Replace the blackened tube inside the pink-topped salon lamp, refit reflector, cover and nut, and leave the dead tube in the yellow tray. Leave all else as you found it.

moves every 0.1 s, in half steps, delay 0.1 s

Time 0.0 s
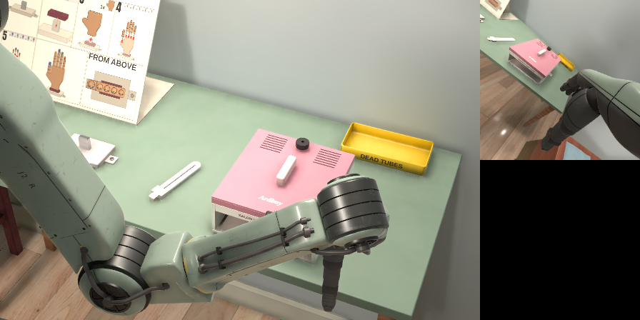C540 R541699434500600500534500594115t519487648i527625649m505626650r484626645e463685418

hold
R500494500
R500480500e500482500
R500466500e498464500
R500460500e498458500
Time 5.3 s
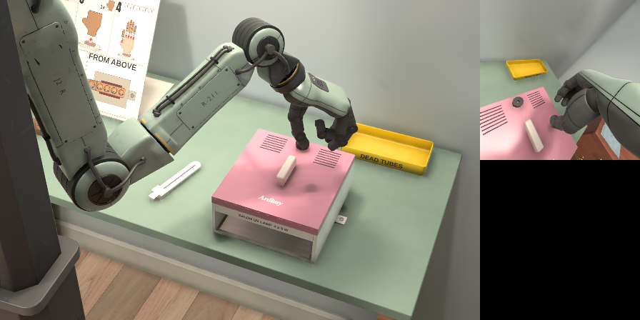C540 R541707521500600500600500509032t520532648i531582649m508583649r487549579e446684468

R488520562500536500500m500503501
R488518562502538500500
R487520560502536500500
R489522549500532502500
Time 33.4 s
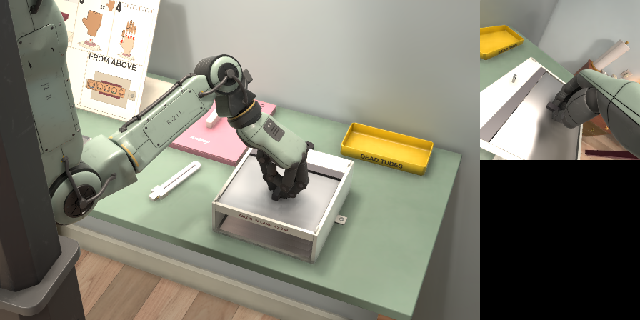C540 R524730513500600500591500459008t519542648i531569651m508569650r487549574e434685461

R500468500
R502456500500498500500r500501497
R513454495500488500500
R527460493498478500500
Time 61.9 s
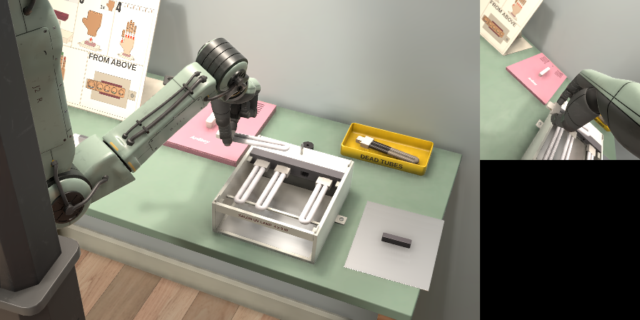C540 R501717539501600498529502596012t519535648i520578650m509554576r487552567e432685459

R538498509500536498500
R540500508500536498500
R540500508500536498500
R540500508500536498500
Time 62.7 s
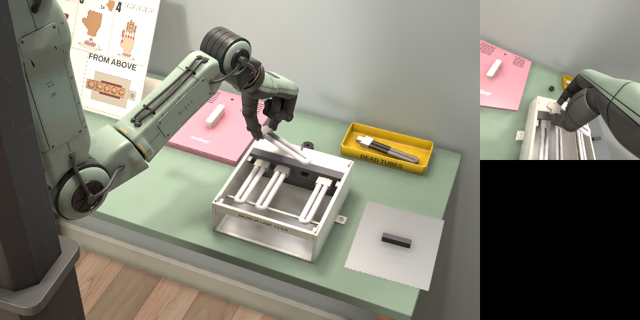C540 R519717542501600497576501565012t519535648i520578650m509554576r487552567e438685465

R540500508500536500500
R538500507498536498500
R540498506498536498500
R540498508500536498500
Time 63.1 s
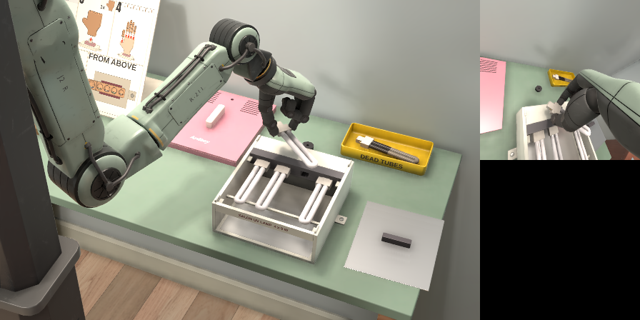C540 R528717544500600496591502541012t519535648i520578650m509554576r487552567e444684471

R540500508498536500500
R540500508498536500500
R540500508500536498500
R538500507500536498500
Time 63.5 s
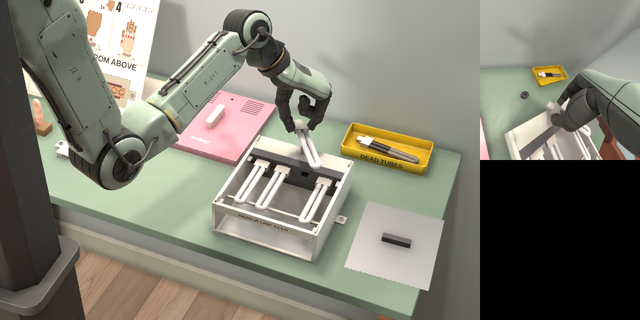C540 R537717546498600496599502514012t519535648i520578650m509554576r487552567e451682479

R538498507498536500500
R540498508498536500500
R542500508498536500500
R540504506498536500500
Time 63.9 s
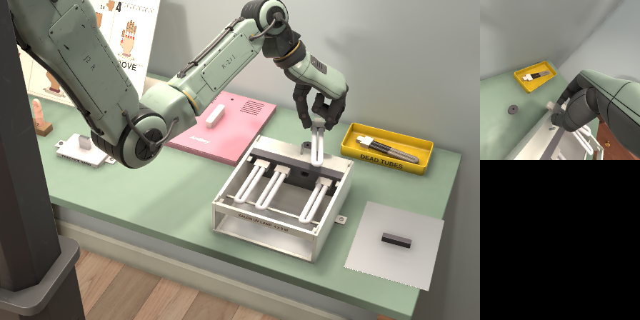C540 R546717547497600496599502485012t519535648i520578650m509554576r487552567e460678489

R538510507500534500500
R527534505500524500500
R515556503500514498500
R504552501500506498500
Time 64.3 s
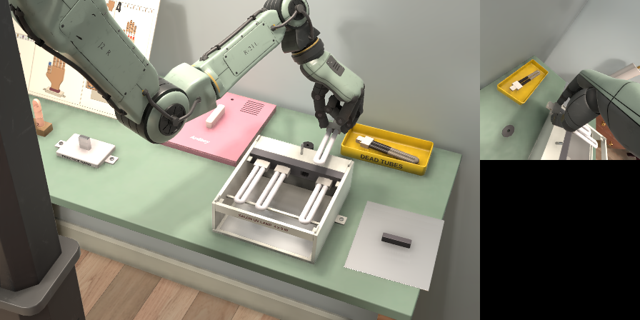C540 R554721549495600496592503461012t519535648i520578650m509554576r487552567e468672497

R500532500
R500514500
R500504498500500500500
R500500500
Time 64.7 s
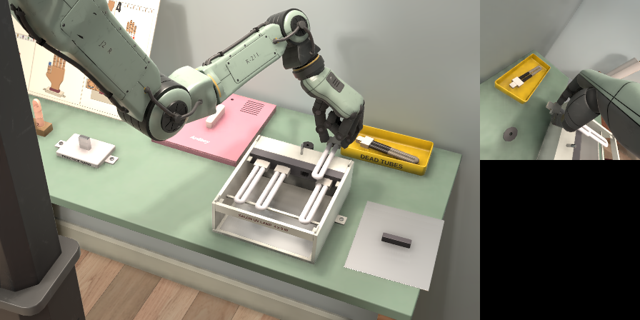C540 R555729549496600496591502459012t519535648i520578650m509554576r487552567e468672497

Rt503515496
Rt503512497i502488497
Rt501504499i501496499
Rt499500500i500501500
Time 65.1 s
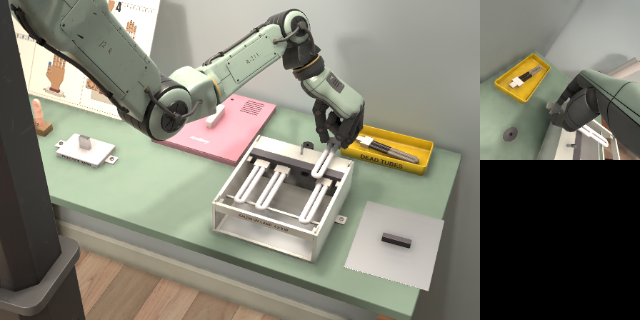C540 R555729549496600496591502459012t520535648i520578650m509554576r487552567e468672497

R500502500t499499500
Ri500501500
R500500500t500499500
Rt500497500i500503500
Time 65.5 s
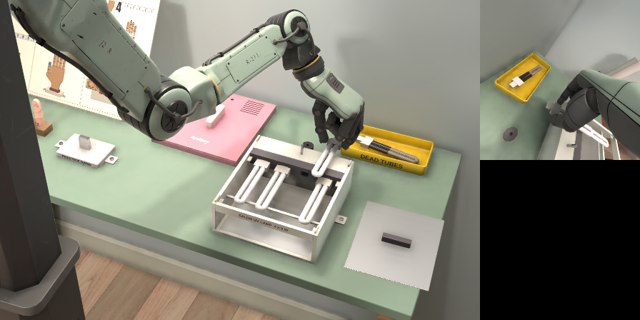C540 R555729549496600496591502459015t520533649i520580650m509554576r487552567e468672497

R497500496t500494500i499505500m500499504r500498504
R496500491502500498500m500500507r500497507
R493502485503498493500i499502500m500500507r500497509
R490504478502498491500t500499500m499500507r500498508
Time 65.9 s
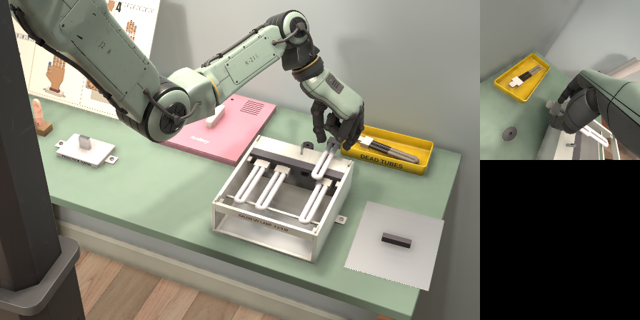C540 R554729548497600496591502459022t520528649i520585650m509553580r487550570e467672496

R487502476502500491500m499498505
R490502480500500492500m500499505r500500503
R494502489m500500503r500500502
Rm500500503
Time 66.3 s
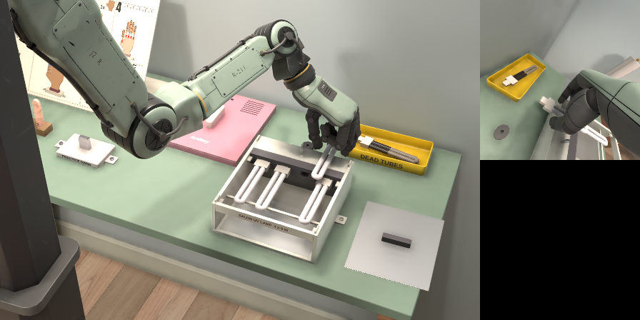C540 R553730544503600498591497459023t519527649i520585650m508552586r487548578e462676490

R500502500500500500500
Rm500500501
Rt500502500i500498500
Rt500505500i501495500
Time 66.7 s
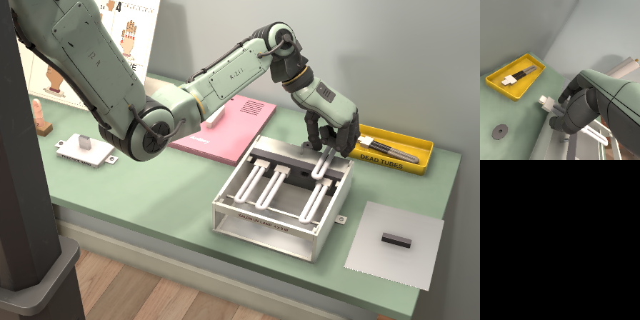C540 R552730543504600498591496460022t520527649i520585650m508552590r487548580e461677490

R500502500i501495500
Rt500505500i501495500
Rt499504500i500495500
Rt499504500i500495500
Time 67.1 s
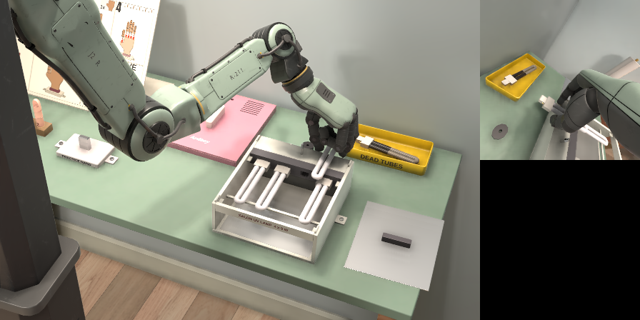C540 R552730543504600498591496460015t520532649i521581650m508552590r487548580e461677490

Rt499504500i500495500
Rt500504500i501495500
R500498498t499500500i500499500
R497488493t500505498i501494498m500500499r500500499
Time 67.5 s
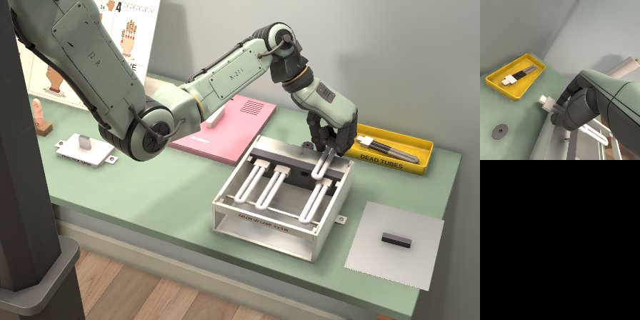C540 R552730543504600498591496460010t520535649i521576651m508552590r487548580e461677490

R492478481t500509497i501490497m500499496r500500496
R482482459i501492498
R470492441498500500500t500507499i501495499m500500496r500500496
R459498437496502501500m500500496r500500497
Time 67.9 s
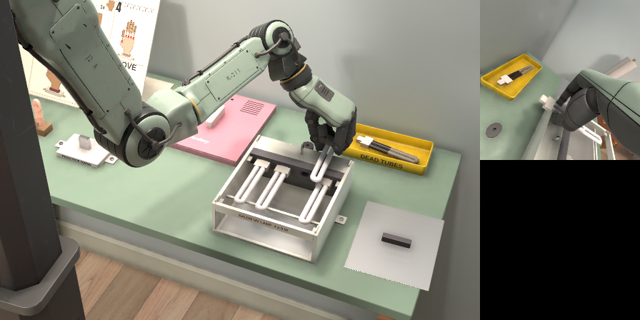C540 R550727538504600498591496460008t519536648i521574650m508552587r487548576e458678486

R454498444t501507499i501492498m500500496r500500497
R451500446498502502500t501509498i501491497m500500496r500500497
R449504447496502503500t501510497i501489497m500500496r500501497
R454510452t502512496i502488496m500500496r500501497
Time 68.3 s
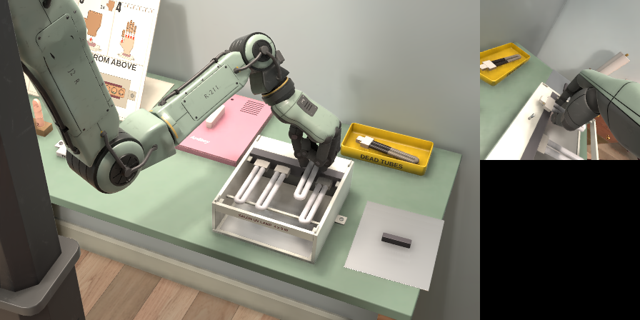C540 R540726525503600497591496459008t519536649i521575650m508552582r487548573e448683475

R462518461498502500500t502513496i502487496m500500496r500501497
R477524476t502511497i502489497m500501497r500501497
R493526493t501506498i501494498
R500526500t501505499i501495499m500502499r500502499
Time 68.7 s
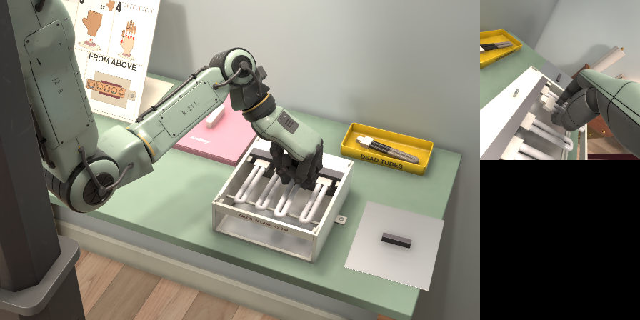C540 R532730516503600495590495457007t520537648i521574650m508552577r487550569e440685468

R500522502m500501500
R500514500i500495499r500501501
Rm500500501
hold
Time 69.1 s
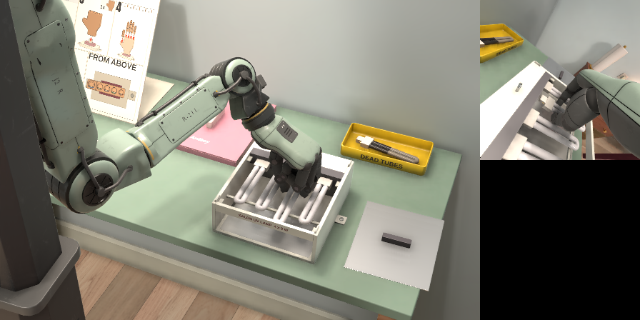C540 R532735516503600495590495457009t520536648i521575650m508554576r487551568e440685467

hold
R499500504493498495500
R499500506486496492500
hold
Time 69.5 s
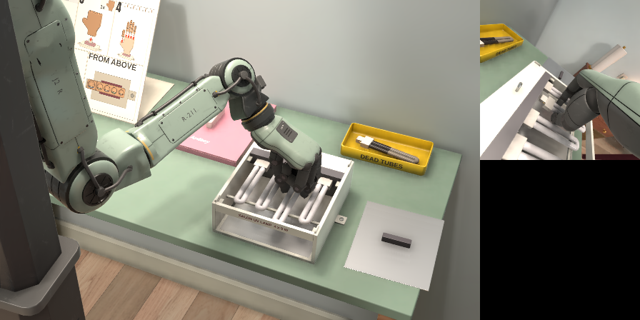C540 R532735516504600493591493458009t520536648i521575650m508554577r487551569e440685468

R500500502498498498500
hold
hold
R500500500494500501500
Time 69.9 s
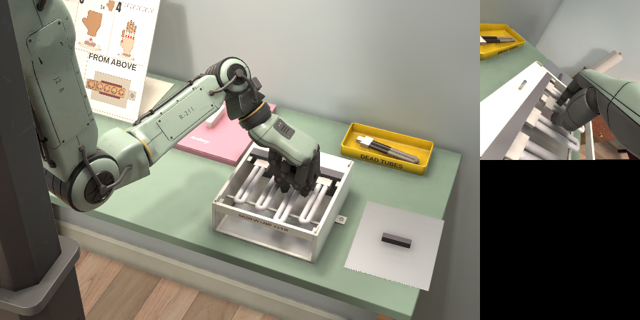C540 R532735517507599489591489460009t520536648i521575650m508554577r487551569e440684468

R500500502490500502500
R503500506
R503500507498500500500
R503500507
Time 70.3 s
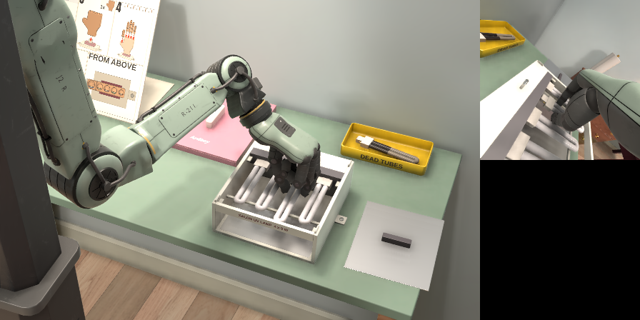C540 R532735517506599485591488461009t520536648i521575650m508554577r487551569e442684470

R503500507
R504500509
R504500509
hold
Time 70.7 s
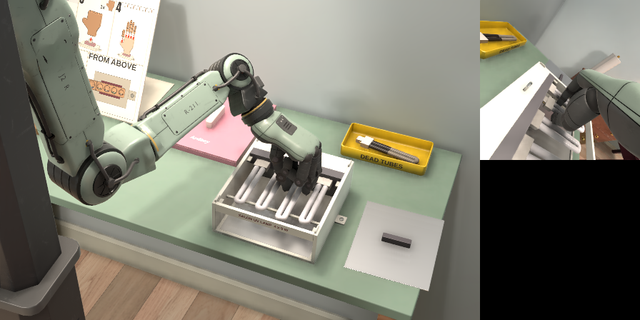C540 R533735519506599484591488461009t520536648i521575650m508554577r487551569e443684472

R500500502
hold
hold
R501500506t501506499i501493498m500500501
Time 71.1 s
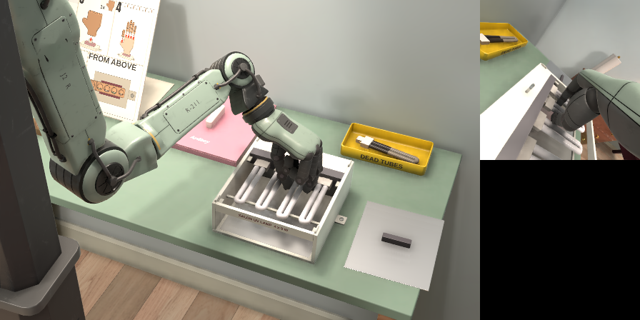C540 R533735520506599484591488461009t520536648i521575650m508554577r487551569e444684472

R504500511t501509498i502490497m499500500
R507500513m500500499r500500499
R507502515t501511498i502489497
R508500519t502512497i501488496
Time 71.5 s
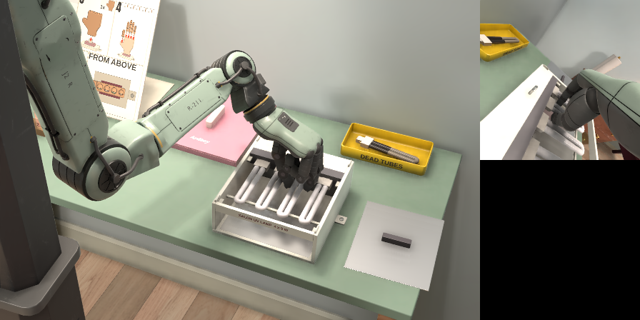C540 R534735521506599484591488461009t519536648i521575650m508554577r487551569e445683474

R510500518t504514496i502486496
R507500515t506517495i503484495
Rt506519494i503482494
Rt507521494i504479493
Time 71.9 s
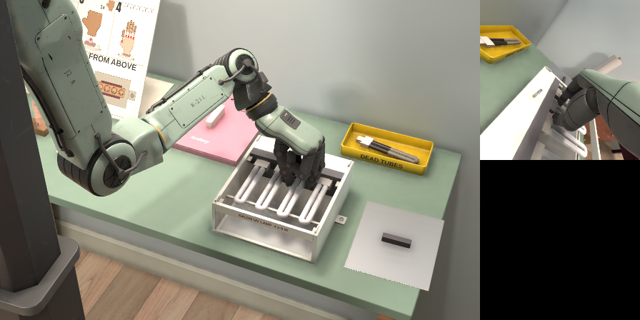C540 R535735523505598483591488460008t517537648i521574650m508554576r487551568e446683476

Rt507523493i504477492
Rt507521494i503479493
R503500504t507518495i503482494
R500500498t507516496i502485495
R497500494t506514496i502487496
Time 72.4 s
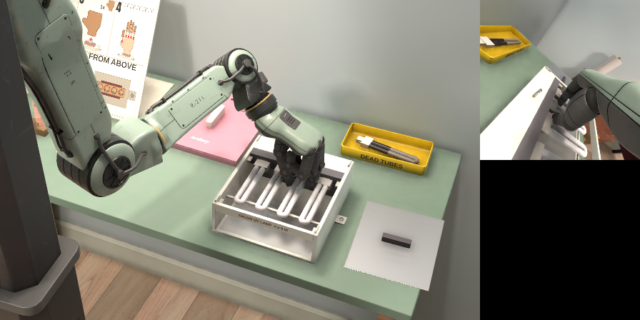C540 R535735523506599484591488460008t518537648i521574650m508554576r487551568e446683475

R496500491t506513496i502488496
R496500491t505512497
Rt503511497i501489497
Ri501490497
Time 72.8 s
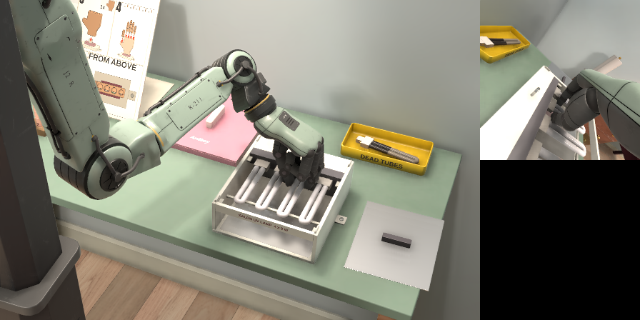C540 R535735522506599484591488461008t521536649i522574650m508554576r487551568e445683474

hold
Rt501508498i501493498
Rt500503499i500498499
Rt500499500i500501500
hold
Rt500499500i500501500
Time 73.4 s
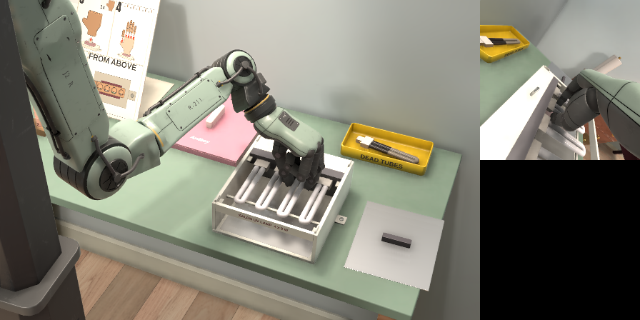C540 R534735522506599484591488461010t522535649i521575650m508554576r487551568e445683474

R500498498t499499500
hold
R500490500t499499500
R498478500t498499500
R500460500
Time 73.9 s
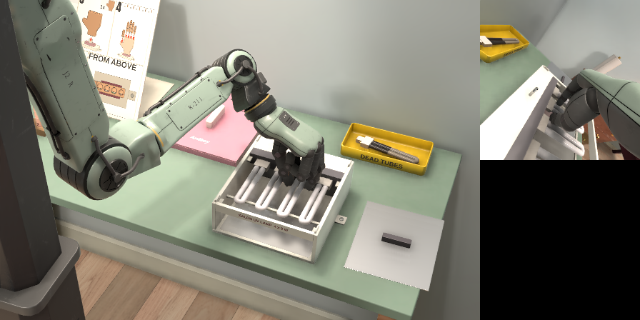C540 R534734522506599484591489461011t522534649i521576650m508554576r487551568e445683474

R500446500t499500500i500501500m500499505r500498505
R500448500t499500500r500497507
R500460500i500502500m500497506r500497508
R500478500m500500507r500499507
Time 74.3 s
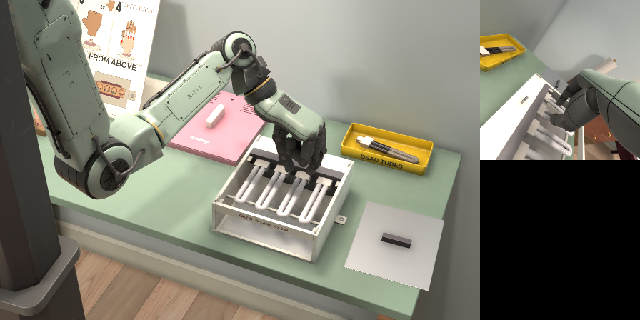C540 R534725522506599485591488461011t521534649i521576650m508553579r487550570e445683474

Rt499501500i499501500
R500500500m499501505
Rr500500501
Rm500500502r500500501
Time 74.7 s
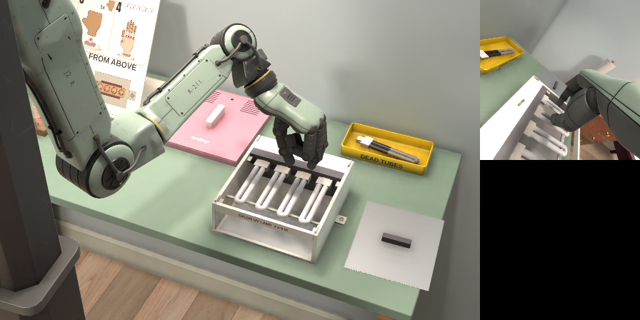C540 R534721522506599484591488461011t520535649i520578650m508552587r487548579e446683475

Rt500495501i500507502m500500506
Rt499481503i499522503m499506527
Rt499464501i506536501m498533552
Rt500459498i507537498m498560554
Rt501469496i507526496m501561533
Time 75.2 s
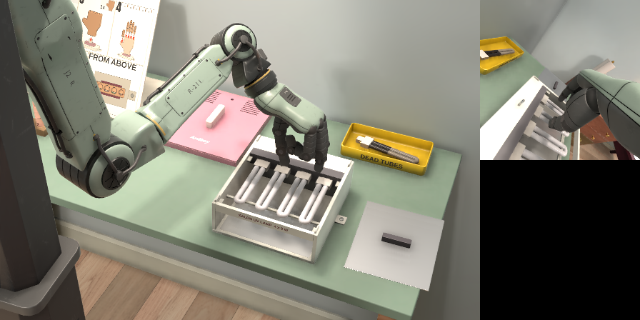C540 R534721522506599484591488461042t519517651i521599653m507557616r487548580e446683475

Rt501484497i506513497m503545510
Rm502522501
Ri503501500m501510500
R502498500500498500500t500502501i501495501m500496500
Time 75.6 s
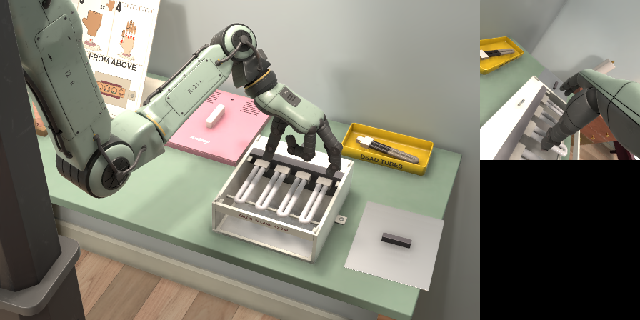C540 R534721522506599484591488461115t520487648i530625649m508623650r487548580e446683475

R507494497500490500500t500506501i500491501m500490500
R515490491502482500500t500509501i500489501m500488500
R525492483502474502500t500511501i500490500m500490500
R538494476502468502500t500509501i500490500m500490500
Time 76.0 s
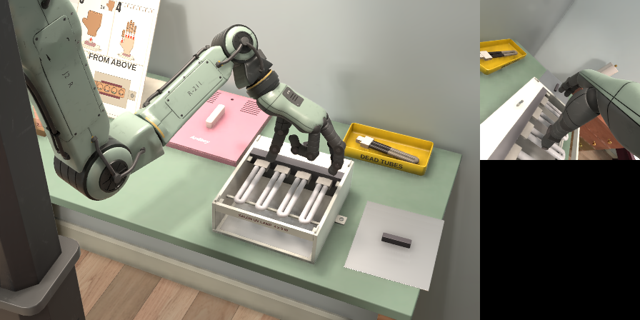C540 R536720521507599485594489468106t520491648i530616650m508616650r487548580e445684473

R544498475504466501500t500507499i500490500m500489500
R544500475504466501500t499505499i500489500m500489500
R544498475504466501500t499507499i500489500m500489500
R544500473502466502500t500509500i500490500m500489500
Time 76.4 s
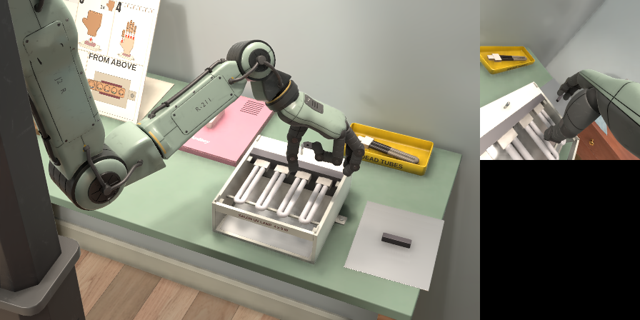C540 R544720516508599489599491489084t520502649i530605650m508605650r487548580e444684469

R544500473502466502500t500510500i500490500m500489500
R544500475502466502500t500510500i500489500m500489500
R544500475502466502500t500510500i500489500m500489500
R544498475502466502500t500510500i500489500m500494500
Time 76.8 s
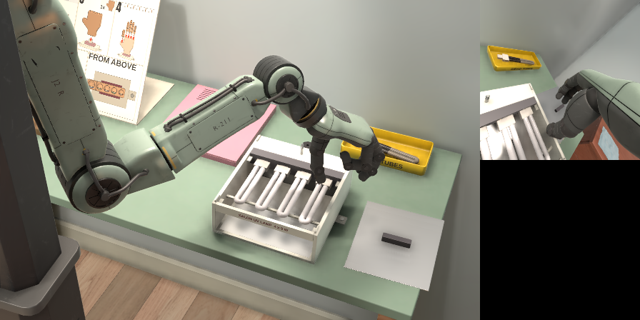C540 R555720510508599493598494519057t519513649i530591650m508589650r487548580e447684467

R546498475502466502500t500510500i500494500m500494500
R544500475502466502500t500511500i500496500
R542504475502466502500t500503500m500499500
R541510478501466504500t500503499i500496499m500496499r500500499
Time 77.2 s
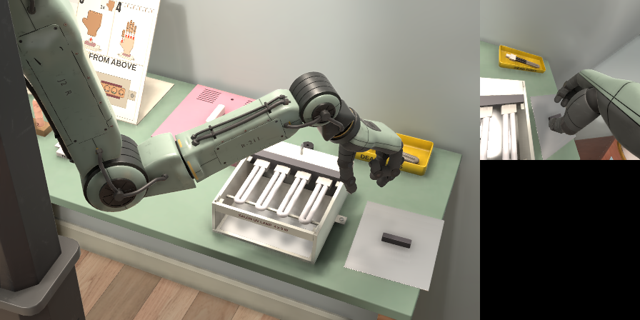C540 R565719505507600497589495545036t519526649i530581650m508581650r487548580e455682467

R537518479501466504500t500502500i500499500m500499500r499500500
R533524481500466502500t500506500r500500501
R529530484500466502500t500504500i500499500m500499500r500501500
R526536485499466504500t500501500i500501500m500501500r501500500
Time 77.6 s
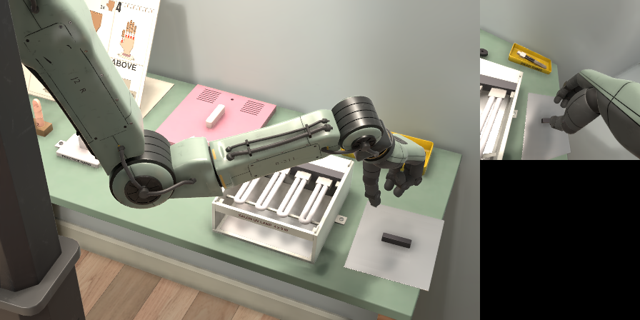C540 R573723501505600500574497567030t520530649i530579650m508579650r486548580e467679465

R524540485499466504500t500501500
R524542487500466502500i500501500m500501500
R522542490500468502500
R517542493498468502500
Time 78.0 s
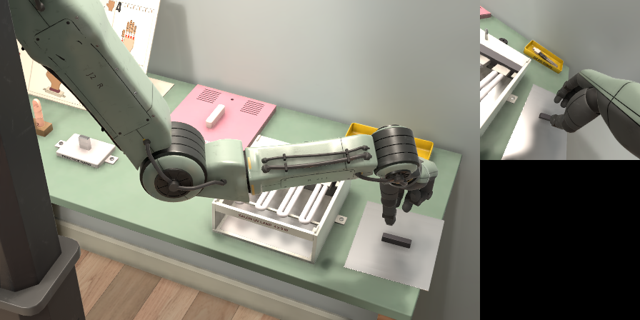C540 R579732498502600500554499584028t520532649i530579650m508580650r487548580e480674463

R509538494498476502500
R502534498498484502500
R498520500500492500500
hold
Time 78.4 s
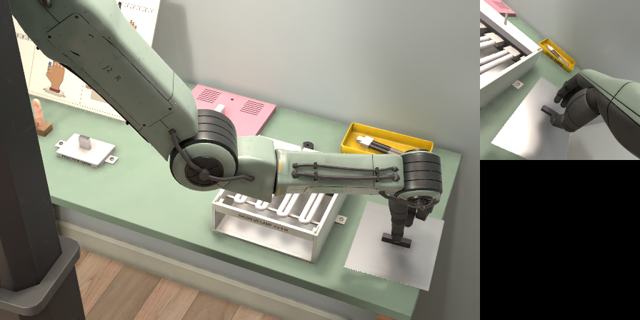C540 R581741496500600500537500593028t520532649i530579650m508580650r487548580e491667463

hold
hold
R500512500t500502500i500498500m500498500
R498522502t500506500i500495500m500495500
